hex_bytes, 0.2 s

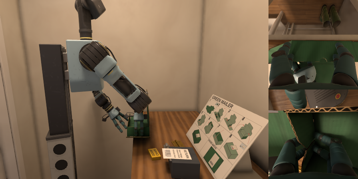R 23 462 932, -1 93 -37, 3 37 93, 0, tips 19 -8 128, 19 8 129, -19 3 123, -19 -11 127. L -73 429 1002, 64 76 -2, 3 0 100, 112, tips 19 66 131, 19 -66 131, -19 -66 131, -19 67 131. Base. Camera 1260, 0 19 98, 100 1 0

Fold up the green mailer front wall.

8007FC801800800800FFF8008547C38008008008007F37F88008008008007FB7FE800800800009800800800800800800800800800800800800800800800
